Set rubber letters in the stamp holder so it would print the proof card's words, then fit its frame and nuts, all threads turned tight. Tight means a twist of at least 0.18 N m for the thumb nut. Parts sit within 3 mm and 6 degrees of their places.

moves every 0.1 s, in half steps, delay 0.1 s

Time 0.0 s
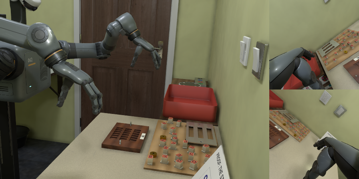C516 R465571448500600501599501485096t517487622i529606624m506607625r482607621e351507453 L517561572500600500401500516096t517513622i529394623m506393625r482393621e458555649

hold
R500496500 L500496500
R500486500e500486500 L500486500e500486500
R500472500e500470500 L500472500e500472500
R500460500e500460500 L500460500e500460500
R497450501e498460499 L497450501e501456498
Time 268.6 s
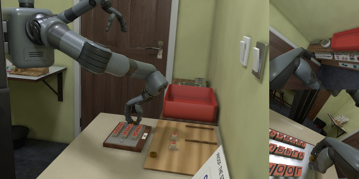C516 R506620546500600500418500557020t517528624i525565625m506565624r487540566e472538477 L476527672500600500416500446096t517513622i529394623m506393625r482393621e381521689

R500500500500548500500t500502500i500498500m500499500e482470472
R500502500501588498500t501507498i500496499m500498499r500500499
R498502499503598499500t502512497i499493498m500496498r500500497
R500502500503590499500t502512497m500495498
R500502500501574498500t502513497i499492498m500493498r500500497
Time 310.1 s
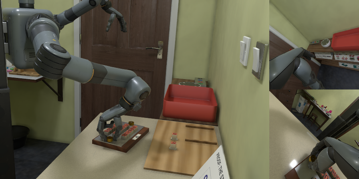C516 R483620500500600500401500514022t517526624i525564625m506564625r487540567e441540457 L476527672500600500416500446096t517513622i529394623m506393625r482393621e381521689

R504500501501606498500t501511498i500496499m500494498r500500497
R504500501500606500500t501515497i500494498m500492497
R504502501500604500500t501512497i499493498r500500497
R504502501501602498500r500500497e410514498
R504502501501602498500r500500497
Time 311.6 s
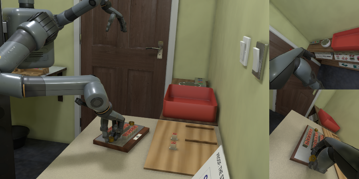C516 R485620500500600500547500588022t517526624i525566624m506564625r487540560e390558466 L476526672500600500416500446096t517513622i529394623m506393625r482393621e381521689

R499498502500400500500t500495500i500505500m500507500r500500501
R499498504499394502500t500496500m500509500r500500504
R499498504499392502500m500511501r500500505
R499498504501392503500m500510501r500500505
R499500502501392503500m500508501
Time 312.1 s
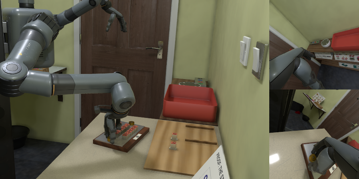C516 R485619500500600500454500589033t517522624i526571624m506573624r487540565e417554458 L476527672500600500416500446096t517513622i529394623m506393625r482393621e381521689

R500498500499392502500m500500501
R501498498498390499500m500497500r500500501e598450494
R499498497498388499500e599424495
R499498497499396502500e590420502
R500498500499436502500m500499500
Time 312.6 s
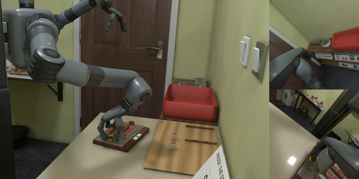C516 R484619500500600500400500505033t517522624i526571624m506572625r487540567e443539457 L476526672500600500416500446096t517513622i529394623m506393625r482393621e381521689

R498498499500478500500
hold
hold
R499502502t500503500i500498500m500497500
R499504502499504502500t500505500i500496500m500495500
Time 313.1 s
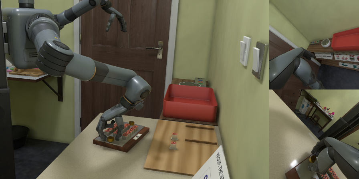C516 R484619500500600500400500495032t517522624i526570624m506571625r487540567e445537457 L476526672500600500416500446096t517513622i529394623m506393625r482393621e381521689

R499504502t500505500i500496500m500495500
R500502500500504500500t500505500i500496500m500495500
R500500500t500504500i500496500m500495500
R498500499500510500500t500504500i500496500m500499500
R500500500500548500500t500499500i500496500
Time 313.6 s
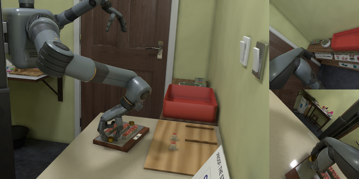C516 R484620500500600500400500501021t517528624i525564625m506565625r487540567e444538457 L476527672500600500416500446096t517513622i529394623m506393625r482393621e381521689

R502500501500586500500t500502499i500500499m500498499
R502502501501600498500t501507498i500498499m500495498r500500499e438514484
R504502501501600498500t501512497i500495499m500493498r500500497
R504500499500598500500t501513497i499493499m500492498
R506500500500596500500i499492498r500500497
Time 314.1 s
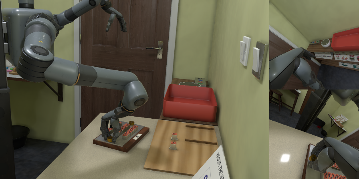C516 R485620500500600500438500579018t517530623i525565625m506564625r487540564e427542454 L476526672500600500416500446096t517513622i529394623m506393625r482393621e381521689

R504502499501598498500m500493497r500500497e412506496
R503502499501598498500r500500497
R503502499500596500500i500494498r500500497e398530519
R503502499500596500500e387560543
R503502499501592498500r500501497e388572564
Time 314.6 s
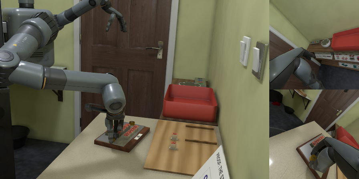C516 R485620500499600500526500597018t516530623i525564624m506564625r487540560e400549457 L476527672500600500416500446096t517513622i529394623m506393625r482393621e381521689

R503502499498590499500e403560570
R502502501498586499500
R500502500500578500500t501509498i500495499m500495498e434538568
R500502500500550500500t500503500i500499500m500498500
R500502500500514500500t500499500i500501500m500501500r500500501
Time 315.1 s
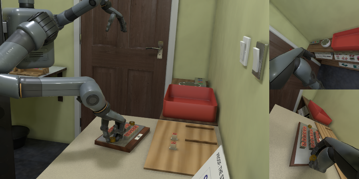C516 R486620500500600500583500556019t516529624i525564624m506564625r487541558e380562475 L476527672500600500416500446096t517513622i529394623m506393625r482393621e381521689

R500502500498468499500t500499500i500502500m500501500
R500500500499432502500t500499500i500502500m500502500e551482452
R501500498499416502500t500498500i500503500m500503500e567492456
R500500500500408500500t500495500i500505500m500506500r500499501
R499500502500406500500t501495500i501506500m500507500r500499504
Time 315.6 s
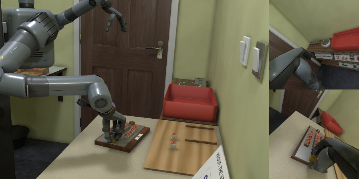C516 R486620499500600499538501592025t516526624i525568624m506566624r487541559e394558464 L476527672500600500416500446096t517513622i529394623m506393625r482393621e381521689

R499500504501402503500m500507500r500499506
R498500506501400503500i500501500m500508501r500500506
R501498504499398502500
R501498503499400502500m500506501
R500498500497400501500m500501500r500500501e596472492
